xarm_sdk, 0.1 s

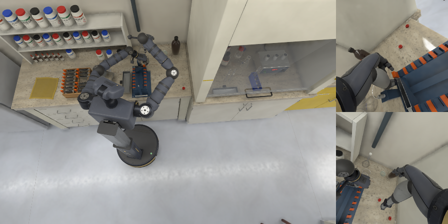R 599 -119 478, 0 0 -100, 100 0 0, 96, tips 15 -12 123, 21 106 124, 4 106 125, -13 107 122, -28 104 102. L 620 -49 171, -1 2 -100, -26 97 2, 16, tips 15 -24 125, 15 -66 126, 7 -45 65, -10 -42 58, -22 -41 53. Base. Camera -382 -475 1690, 35 7 -93, 18 -98 -1
right.set_servo_cartesian([599.2, -118.8, 478.3, -180.0, 0.0, 90.0])
right.set_gripper_position(850)
right.move_thumb(14.9, -12.0, 123.1)
right.move_index(21.1, 105.6, 124.2)
right.move_middle(3.9, 106.3, 125.3)
right.move_ring(-12.5, 106.7, 121.6)
right.move_little(-28.2, 104.4, 102.2)
left.set_servo_cartesian([620.5, -49.5, 170.9, 178.7, 0.0, -165.1])
left.set_gripper_position(143)
left.move_thumb(15.0, -24.4, 124.9)
left.move_index(14.7, -66.4, 125.7)
left.move_middle(6.5, -44.6, 64.6)
left.move_ring(-10.4, -42.2, 57.8)
left.move_little(-21.7, -40.9, 52.7)
base.move(0.0, 0.0, 0.0)

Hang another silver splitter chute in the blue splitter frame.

right.set_servo_cartesian([599.0, -118.5, 478.4, -180.0, 0.0, 90.0])
left.set_servo_cartesian([618.8, -44.9, 200.7, 178.8, 0.0, -165.1])
left.set_gripper_position(246)
left.move_thumb(15.0, -17.4, 124.9)
left.move_index(15.0, -76.9, 124.8)
left.move_middle(6.6, -43.6, 68.6)
left.move_ring(-9.4, -39.2, 61.9)
left.move_little(-21.7, -39.9, 55.7)
